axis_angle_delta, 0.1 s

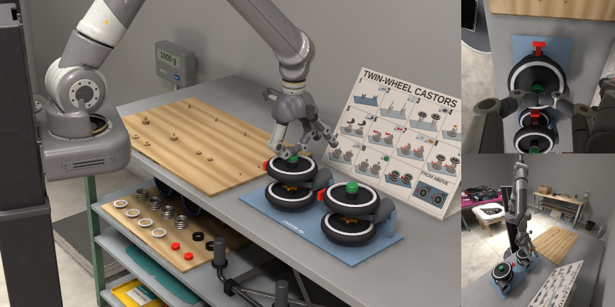R 563 -97 152, 3 0 -100, 94 35 3, 0, tips 0 -10 153, 30 116 164, 0 6 156, -30 117 163. Base. Camera -78 -1481 907, 29 85 -44, 95 -32 0

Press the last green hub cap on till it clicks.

position: 0.0 0.1 -1.6; rotation: 0.24 0.95 0.23 0.5; thumb: 0.0 2.0 -1.1; index: 0.0 -0.8 0.5; middle: 0.0 -3.3 -2.3; ring: 0.0 -0.8 0.6
base: 0.0 0.0 0.0
